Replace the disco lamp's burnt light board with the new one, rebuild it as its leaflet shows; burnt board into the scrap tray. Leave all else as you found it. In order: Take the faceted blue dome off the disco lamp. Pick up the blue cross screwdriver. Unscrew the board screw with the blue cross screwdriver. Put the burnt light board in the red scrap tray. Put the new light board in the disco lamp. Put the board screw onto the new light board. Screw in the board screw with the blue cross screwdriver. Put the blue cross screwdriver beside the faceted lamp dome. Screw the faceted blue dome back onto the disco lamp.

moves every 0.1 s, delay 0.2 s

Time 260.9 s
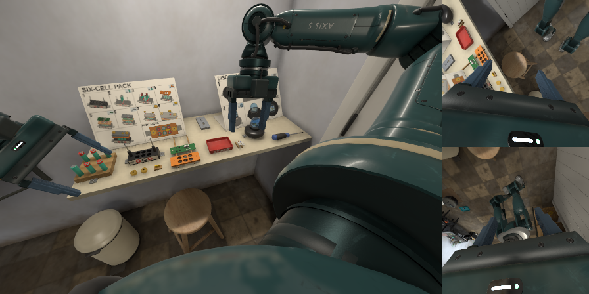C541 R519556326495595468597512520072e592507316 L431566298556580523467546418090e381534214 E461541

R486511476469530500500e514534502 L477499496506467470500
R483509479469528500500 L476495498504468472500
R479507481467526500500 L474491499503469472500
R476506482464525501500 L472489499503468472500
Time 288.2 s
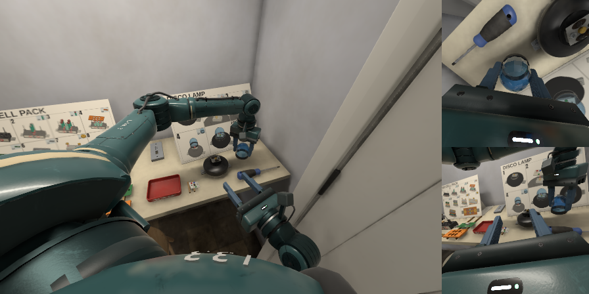C540 R512588314446500584584500554056e566617203 L526609364499600500414500551057e456548337 E533540

L500514499
L500509500
L500507500
hold
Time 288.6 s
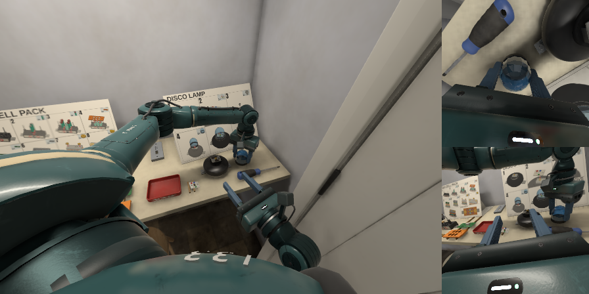C540 R512588314446500584584500554056e566617203 L527618364500600500415500553057e457552337 E533540

hold
L500502500
hold
L500502500500500500510
L500501500
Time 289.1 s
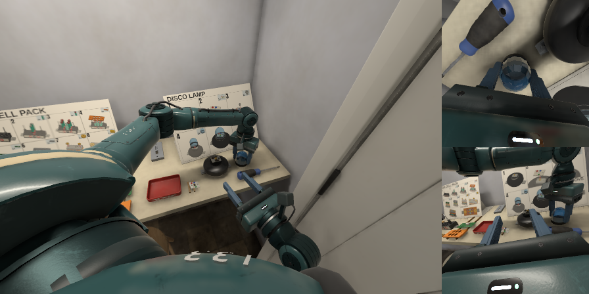C540 R512588314446500584584500554056e566617203 L527619364500600500415500553057e457553337 E533540

L500499500
hold
L500496500
L500488500
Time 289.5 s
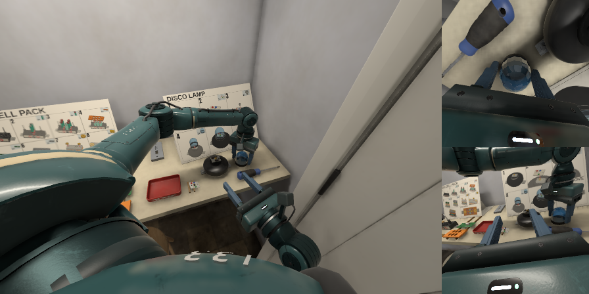C540 R512588314446500584584500554056e566617203 L527619364500600500415500553067e457553337 E533540

L500477500500501500500
L500469499500507500500
L500466499500516500500e498482502
L501477498500532500500e498486501
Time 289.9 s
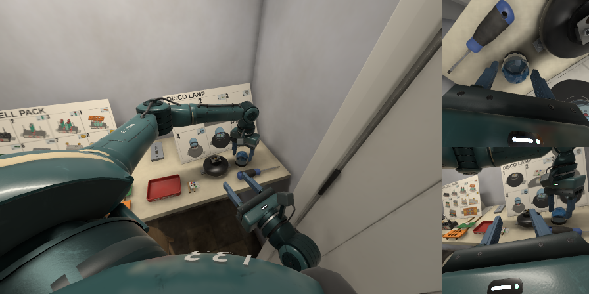C540 R512588314446500584584500554056e566617203 L526612364500600500416500555067e457550337 E533540

L501490497500546499500e497495500
L501496496500552499500e497498500
L501496497500554499500e498498500
L501496497500554499500e498498500
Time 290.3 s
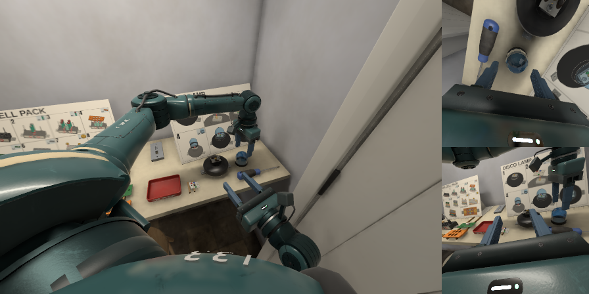C540 R512588314446500584584500554056e566617203 L527604363501600500457500590067e455546337 E533540

L501496497500554499500e499499500
L500497496500554499500e498498500
L500497496499554499500e499497500
L500496496499554499500
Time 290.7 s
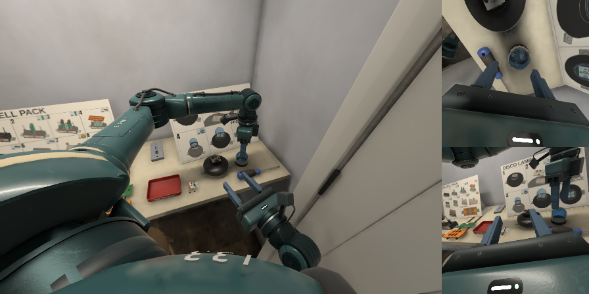C540 R512588314446500584584500554056e566617203 L527602362502600499537500593067e455545337 E533540

L500496496499555500500
L500496496499555500500
L500497496499554499500e504497501
L500498493499554499500e501497500
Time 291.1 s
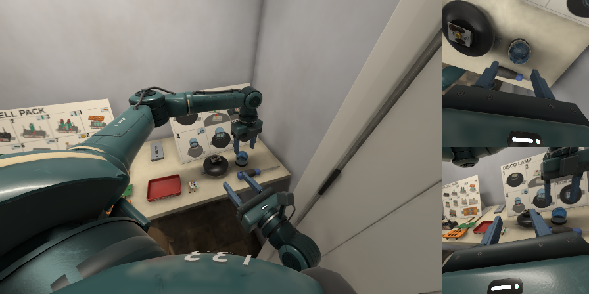C540 R512588314446500584584500554056e566617203 L527600360501600497593500536067e455544338 E533540

L501497489499554500500e502497500
L502499481499555500500e502499500
L503501474499554501500e502500500
L502501473499550501500e501499500
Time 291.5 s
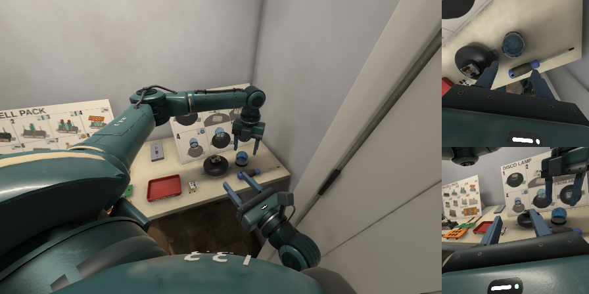C540 R512588314446500584584500554056e566617203 L527599356498600496590500456067e456543338 E533540

L502502475499544501500e502500500
L501507483499531500500
L501512490499517500500
L500514496499507500500
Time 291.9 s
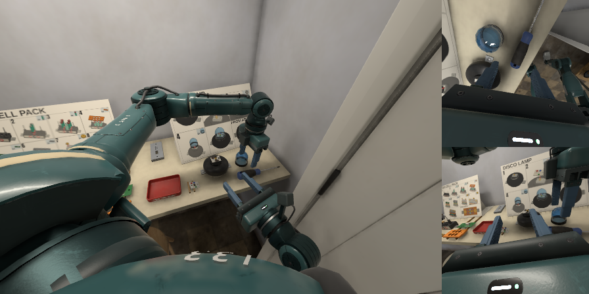C540 R512588314446500584584500554056e566617203 L528600345494600498539500408067e456543338 E533540

L500512499
L500507500
hold
hold
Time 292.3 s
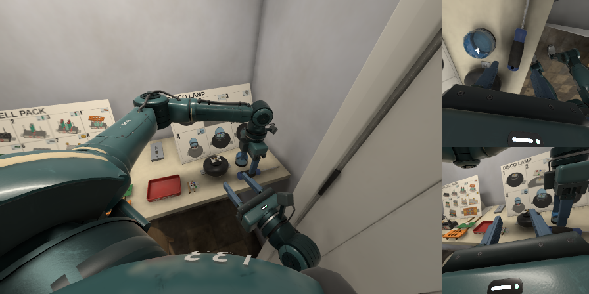C540 R512588314446500584584500554056e566617203 L528605343494600498529500404067e457546337 E533540

hold
L499511501500500500483
L498522502
L498525502
L499523501
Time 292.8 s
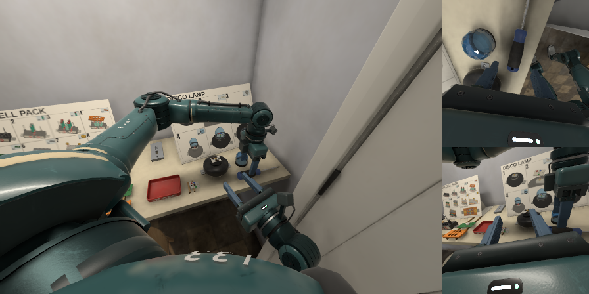C540 R512588314446500584584500554056e566617203 L528607343494600498529500404062e457547337 E533540

L500519500
L500514500
L500507500
hold
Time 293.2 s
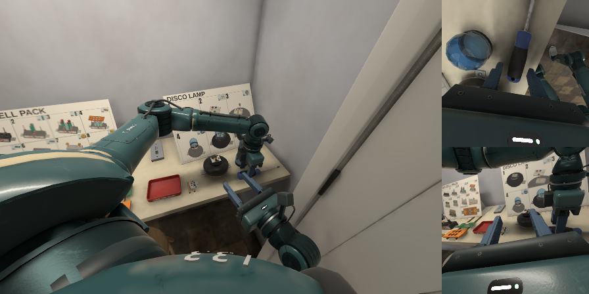C540 R512588314446500584584500554056e566617203 L528618343494600497529499404050e457551337 E533540

hold
L500500500
L500502500
L500504500
L500506500
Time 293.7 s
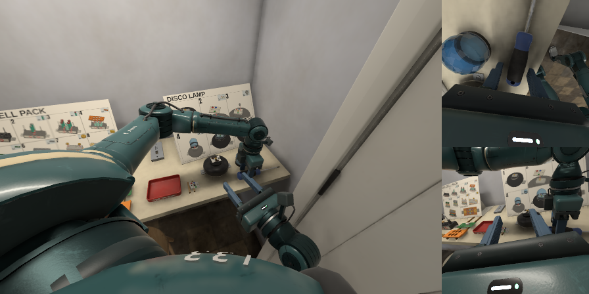C540 R512588314446500584584500554056e566617203 L528619343494600498529499404050e457552337 E533540

L500506500
L500506500
L500505500
L500505500
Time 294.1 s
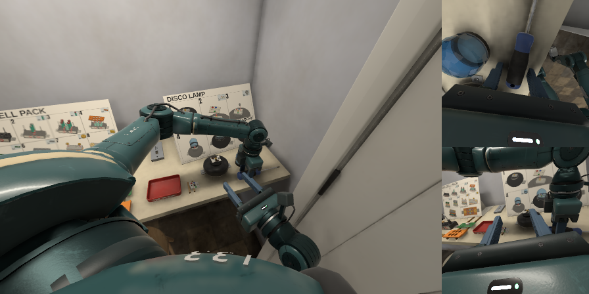C540 R512588314446500584584500554056e566617203 L528622343494600497529499404050e457553337 E533540

L500500500
hold
hold
hold
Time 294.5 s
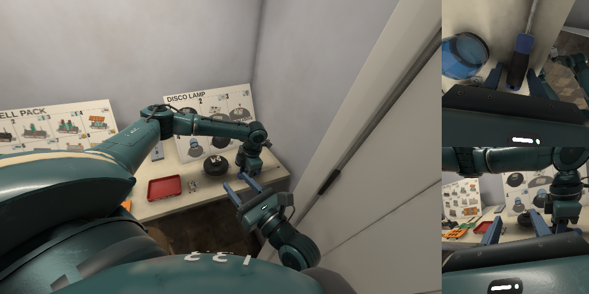C540 R512588314446500584584500554056e566617203 L528622344494600498529500404050e458554337 E533540

hold
hold
L500499500
hold
L500499500
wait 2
L500500500501500500460
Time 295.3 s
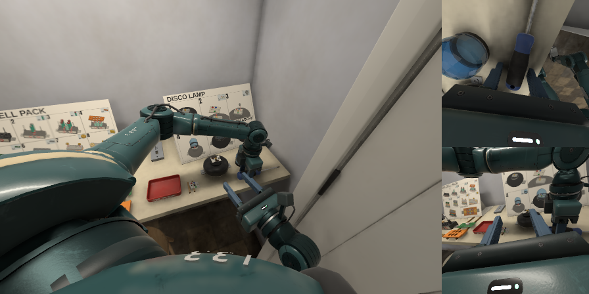C540 R512588314446500584584500554056e566617203 L528622343494600497529499404050e457554336 E533540

L500500500501500500460
L500500500500500500460
L500500500500500500465
hold
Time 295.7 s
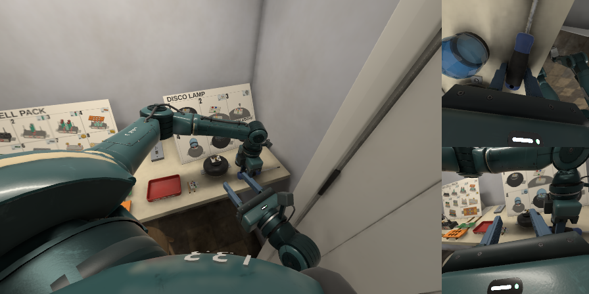C540 R512588314446500584584500554056e566617203 L528622343494600498529500404034e457554337 E533540

hold
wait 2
L499488500498496503500
L499474499497491505500
L498459497496485507500
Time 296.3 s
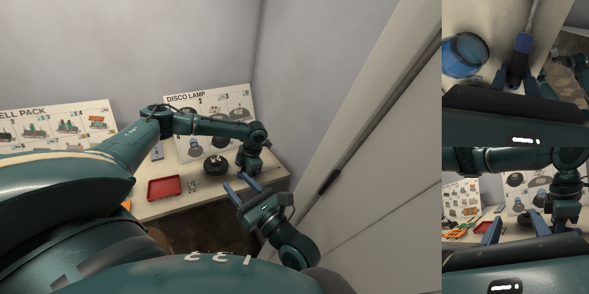C540 R512588314446500584584500554056e566617202 L528622343493600498530500405033e457554336 E533540

L495451493494478509500
L490449484490467508500e497480502
L485452475487457506500
L482454470485451505500
